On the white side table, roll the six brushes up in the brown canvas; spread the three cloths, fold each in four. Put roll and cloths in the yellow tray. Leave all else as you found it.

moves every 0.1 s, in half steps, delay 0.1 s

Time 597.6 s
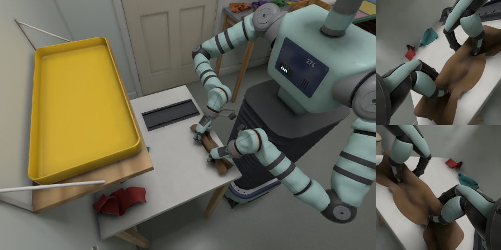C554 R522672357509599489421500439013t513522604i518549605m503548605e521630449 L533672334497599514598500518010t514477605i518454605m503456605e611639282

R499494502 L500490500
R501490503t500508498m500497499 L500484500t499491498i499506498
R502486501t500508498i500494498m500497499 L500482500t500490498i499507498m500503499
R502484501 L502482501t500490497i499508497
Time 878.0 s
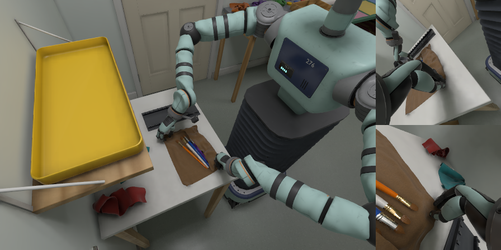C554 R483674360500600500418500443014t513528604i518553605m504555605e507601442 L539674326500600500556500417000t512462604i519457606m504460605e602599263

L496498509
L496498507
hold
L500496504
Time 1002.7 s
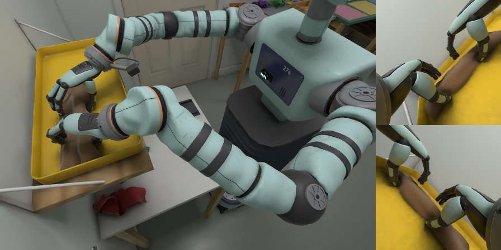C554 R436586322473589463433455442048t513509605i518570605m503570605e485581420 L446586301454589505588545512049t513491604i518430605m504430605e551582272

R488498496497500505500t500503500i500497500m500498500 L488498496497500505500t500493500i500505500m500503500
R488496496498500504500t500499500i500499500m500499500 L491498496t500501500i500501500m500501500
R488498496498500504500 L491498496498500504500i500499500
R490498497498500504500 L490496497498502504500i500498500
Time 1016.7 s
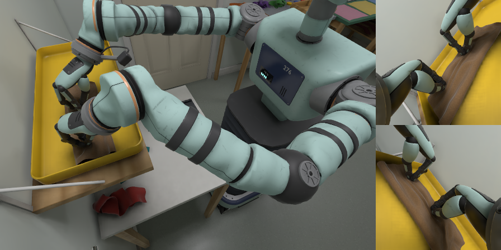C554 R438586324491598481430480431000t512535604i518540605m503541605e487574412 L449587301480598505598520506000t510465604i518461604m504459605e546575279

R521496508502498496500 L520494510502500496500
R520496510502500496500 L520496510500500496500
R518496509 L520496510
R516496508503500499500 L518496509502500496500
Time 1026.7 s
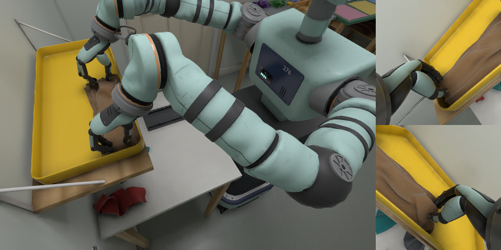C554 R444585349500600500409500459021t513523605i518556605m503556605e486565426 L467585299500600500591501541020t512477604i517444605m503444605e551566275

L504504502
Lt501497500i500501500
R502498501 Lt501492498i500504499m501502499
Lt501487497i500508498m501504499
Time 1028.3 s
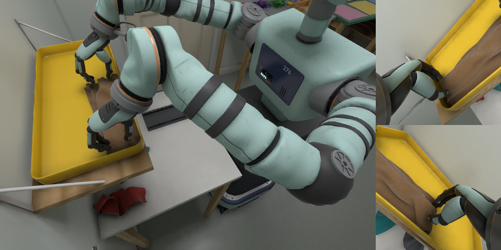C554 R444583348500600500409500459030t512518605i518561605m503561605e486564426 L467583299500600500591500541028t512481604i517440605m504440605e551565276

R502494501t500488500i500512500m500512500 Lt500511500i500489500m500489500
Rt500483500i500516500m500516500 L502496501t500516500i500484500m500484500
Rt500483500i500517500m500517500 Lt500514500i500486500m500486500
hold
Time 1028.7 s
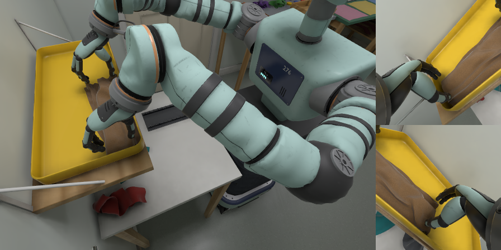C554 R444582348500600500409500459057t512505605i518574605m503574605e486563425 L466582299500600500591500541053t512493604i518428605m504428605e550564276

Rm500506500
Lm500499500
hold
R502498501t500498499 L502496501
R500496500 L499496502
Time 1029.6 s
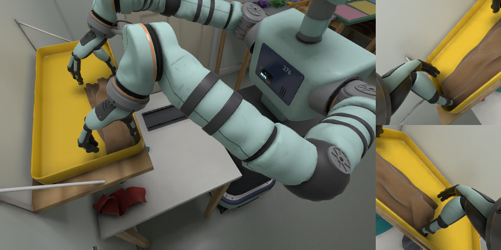C554 R443582348500600500409500459075t512495604i518583605m503583606e486563425 L465582300500600500591500541065t512499604i518422605m504422605e550564277

R496498498 L496496504
R496498498 L496496503
R498496499 L498496504
R500496500
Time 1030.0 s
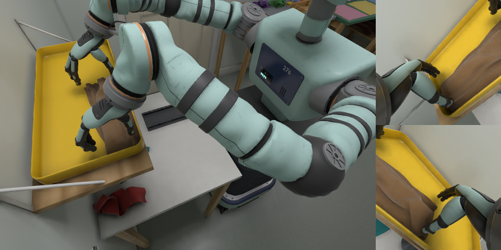C554 R442582348500600500409500459076t512495604i518583605m503583606e487564424 L464582300500600500591500541065t512499604i518422605m504422605e549564279

L501496503
R502496501
R502498501 L502500501
R502502501 L502504501
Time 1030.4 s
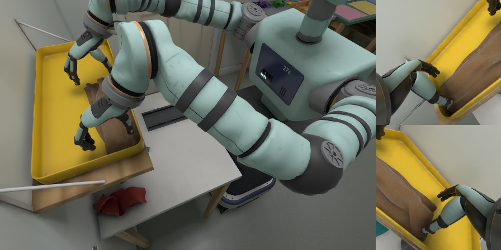C554 R441582347500600500409500459076t512495604i518583605m503583606e487564423 L463582301500600500591500541065t512499604i518422605m504422605e548564279

R502506501 L502506501
R502510501 L504508502
R504512502 L504512500
R504514502 L504514500
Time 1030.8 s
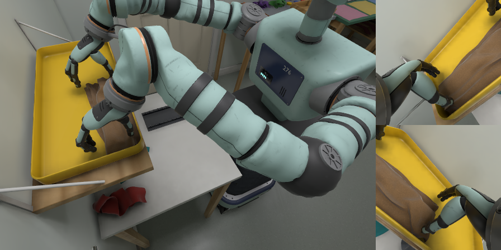C554 R441584347500600500409500459076t512495604i518583605m503583606e486565424 L463584301500600500591500541065t512499604i518422605m504422605e548565279

R504514502 L502512501
R502512501 L502512501
R502510501500498500500 L504510500
R504506500 L504506500
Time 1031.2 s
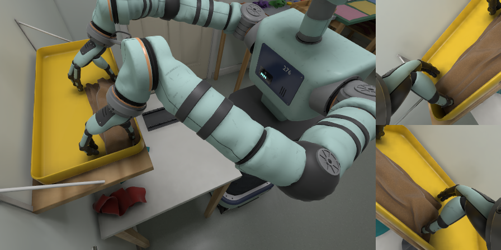C554 R441588347500600500409500459076t512495604i518583605m503583606e486567425 L463588301500600500591500541065t512499604i518422605m504422605e548567278

R504502500
hold
Lt501501500
L502498501
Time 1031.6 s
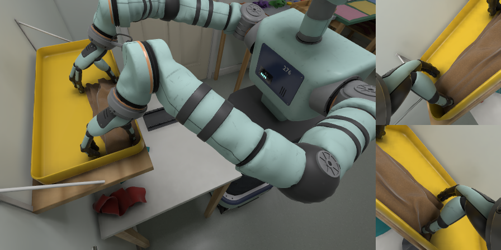C554 R441589347500600500409500459076t512495604i518583605m503583606e486567425 L464588300500600500591500541065t512499604i518422605m504422605e549568277

hold
hold
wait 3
L504498502
R502498501 L504500502
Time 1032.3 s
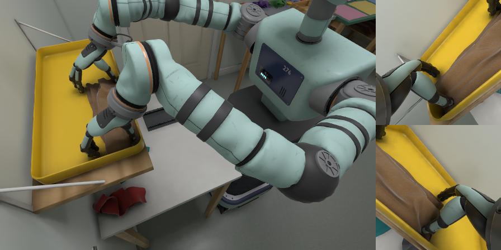C554 R441589347500600500409500459076t512495604i518583605m503583606e486567425 L463589300500600500591500541066t513500604i518422605m504422605e548568277

R502500501
R504500502 L503500499
hold
R502500501 L504500502t500500501
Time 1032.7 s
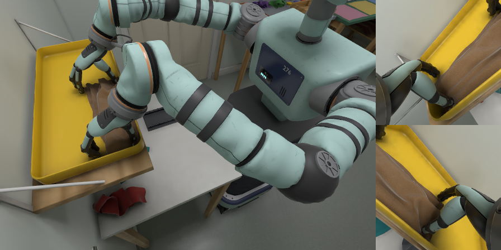C554 R441589347500600500409500459076t512495604i518583605m503583605e486568425 L463589300500600500591500541066t513500604i518422605m504422605e549568277

Rt500504500i500497500m500498500 L504500502t500496500i500503500m500503500
Rt500507500i500495500m500495500 L502500501t500495500i500505500m500505500
Ri500495500 Lt500497500i500506500
Rt500507500i500495500m500495500 Lt500496500i500506500m500505500
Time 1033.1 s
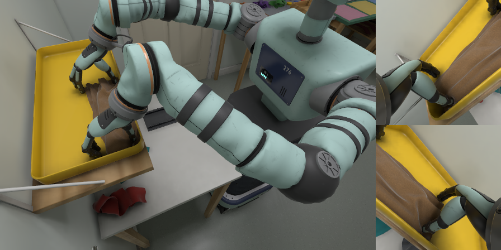C554 R441589347500600500409499459071t512498604i518580605m503582605e486568425 L464589301500600500591500541061t513498605i518424605m504424605e549568277

Rt500507500i500495500m500495500 Lt500495500i500505500m500505500
Rt500507500i500495500m500495500 Li500505500m500505500
Rt500507500i500495500m500495500 Lt500495500i500505500m500505500
Rt500506500i500495500m500495500 Lt500495500i500505500m500505500
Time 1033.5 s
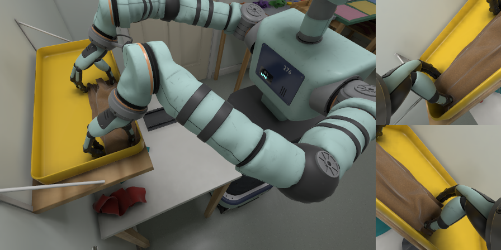C554 R441589347500600500409500459059t512505604i518574605m503577605e486568425 L464589301500600500591500541053t512495604i517431605m504429605e548568277

Rt500506500i500495500m500495500 Lt500495500i500505500m500505500
Rt501505500i500495500m500495500 Lt500495500i500505500m500505500
Rt501505500i500495500m500495500 Lt500495500i500505500m500505500
Ri500495500m500495500 Lt501495500i500505500m500505500
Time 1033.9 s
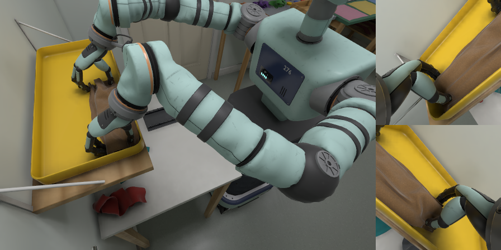C554 R441589348500600500409500459048t512509604i518568605m503572605e486568425 L464589301500600500591500541044t512492604i517437605m504435605e548568277

Rt500504500i500495500m500495500 Lt501495500i500505500m500505500
Rt500505500i500495500m500495500 Lt501495500i500505500m500505500
Ri500495500m500495500 Lt500495500i500505500m500505500
Ri500495500m500495500 Lt500495500i500505500m500505500
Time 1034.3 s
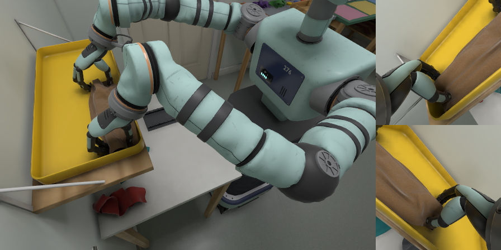C554 R441589347500600500409500459039t513513604i518563605m503566605e486568425 L464589301500600500591500541035t513489604i517442605m504441605e548568277

Rt500504500i500495500m500495500 Lt500494500i500505500m500505500
Ri500494500m500495500 Lt500494500i500505500m500505500
Rt500504500i500494500m500495500 Lt500494500i500506500m500505500
Rt500504500i500494500m500495500 Lt500494500i500506500m500505500
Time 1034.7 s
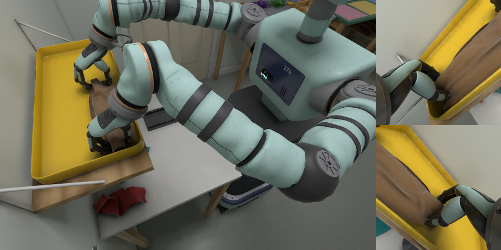C554 R441589347500600500409500459030t513516604i518558606m503560605e486568425 L464589301500600500591500541025t512485605i517448606m504447605e548568277

Rt500504500i500494500m500495500 Lt500494500i500506500m500505500
Rt500504500i500494499m500495500 Lt500493500i500507500m500505500
Rt500504500i500493499m500495500 Lt500493500i500507499m500505500
Rt500505500i500494500m500495500 Lt500492500i500508498m500505500
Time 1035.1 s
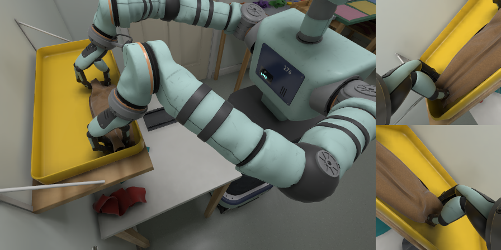C554 R441589347500600500409500459021t513519604i518552606m504554605e486568425 L464589301500600500591500541015t512481605i518453606m504453605e548568277

Rm500495500 Lt500497500i500508498m500505500
Rt500505500i500495500m500495500 Lt500497499m500505500
Rt500506500i500493499m500495500 Li500502499m500506500
Rt500506500m500495500 Lt500489498i499504499m500501499
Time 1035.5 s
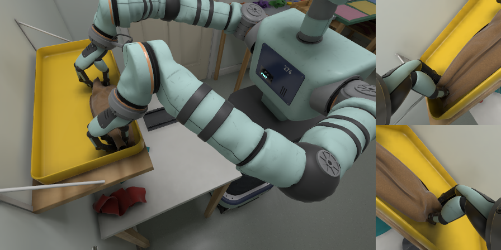C554 R441589348500600500409500459012t513522605i518546606m504548605e486568425 L464589301500600500591500542010t513480606i518458606m504458606e548568278

Rt500506500i500494498m500495500 Lt501484497i499506498m500501498
Rt500507500m500495500 Lt501482496i499507497
R502502501t500507500m500494500
Rt500505499i499499500m500499499 Lt500488498i499506498
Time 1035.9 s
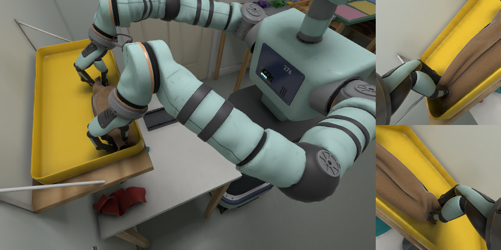C554 R441589348500600500409500459004t513526605i519541605m503542606e486568425 L464589301500600500591500541007t513478605i518459605m504458605e548568277

Rt501510497i499495498m500497498
Rt501514495i498491497m500495497
Rt501514496 Lt500488497
Rm501495498
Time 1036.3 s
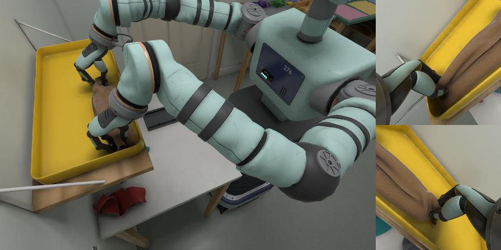C554 R442589348500600500409500459001t513528605i518541605m503541606e486568425 L464589301500600500591500541006t513477605i517459605m504458605e548568278

Lm500503499
hold
hold
hold
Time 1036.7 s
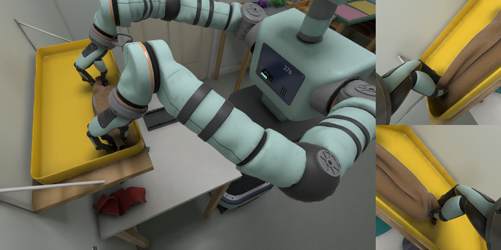C554 R442589348500600500409500459000t513528605i518541605m504541606e486568425 L464589301500600500591500541006t513476605i517459605m504458606e548568278

hold
hold
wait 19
R500500500t501514495i499491496 L500500500
R500496500499500502500t501515495i499490496m500495497 L500498500
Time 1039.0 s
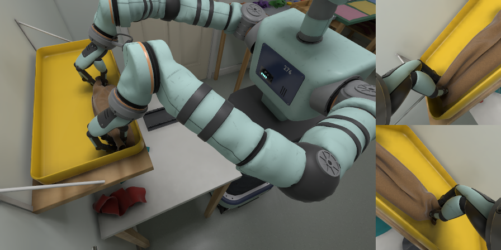C554 R441589348500600500409500459000t513528605i518541605m504541606e486568425 L464589301500600500591500541006t513476605i517459605m504458606e548568278

R502492501 L501494498499502502500
R502488501498502504500 L503488499498502504500
R504482500 L502484501498500504500
R506480501498500504500 L502482501498500504500t501489497i500506497m500503498
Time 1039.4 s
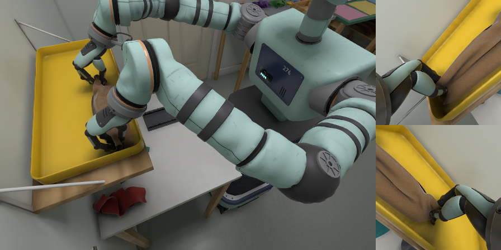C554 R441587347498600499409498459000t512529605i518540605m503540605e486567425 L463587300498600499591502541002t512474605i517460605m504459605e549568277

R504480502498500504500 L504482502498500504500t501489497i500507497m500503498
R504482502500500504500 L504480502497500505500t501488497
R504482502499500506500 L502480501497500505500t501487497i498508497m500504499
R502480501496500507500 L502480501497500505500t501487496i498509496m500504498
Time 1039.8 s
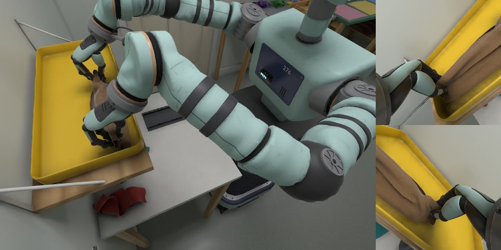C554 R441584347495600498409495459000t512529605i518540605m503540605e486565425 L463584300495600498591505541001t513473605i519460605m503459605e549566277

R502476501496500507500 L502478501496500507500t501487496
R502476501496500507500 L503476499496500509500t501486496i499510496m501505498e503492499
R504476500496500509500 L503476499497500510500t501485495e506490496
R504474500496500509500 L502476501497500510500
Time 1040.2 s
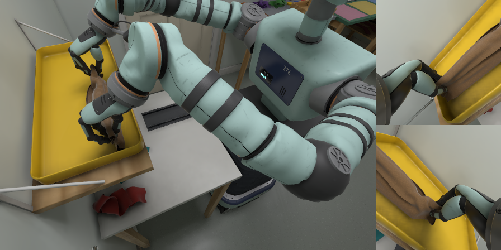C554 R441579347489599495409489460000t512529605i518540605m503540605e486564426 L462579300490599495591512541000t513473605i519460605m503460605e550564277

R502476501496500509500 L502474501496500509500
R502478501496500509500 L502476501496502509500
R502480501497500510500 L502480501496502509500
R502480501497500510500 L502482501496500507500
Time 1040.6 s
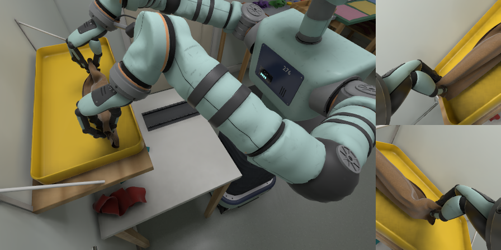C554 R441575347482598492410481460000t512529605i518540605m503540605e486563428 L462575300483598492590519539000t513473605i519460605m504460606e551562276

R502484501496500507500 L504484500497500505500
R504488502 L504486500497500505500
R504492502499500502500
hold
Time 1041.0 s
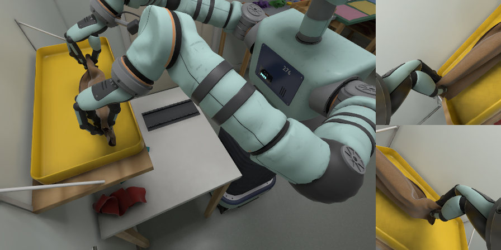C554 R440572347478597491411476461000t512529605i518540605m503540605e487562428 L462572300479597490589524539000t513473605i519460605m504460606e552562276

hold
hold
hold
hold
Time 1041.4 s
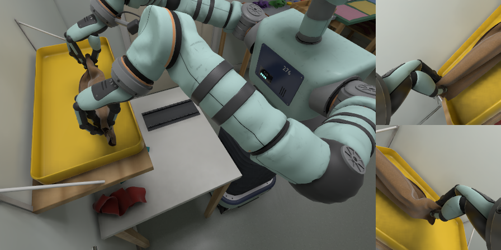C554 R440572347478597490411476461000t512529605i518540605m503540605e487562429 L462572300479597490589524539000t513473605i519460605m504460606e552562276

hold
hold
hold
R504492500499500502500 L504492502501500503500
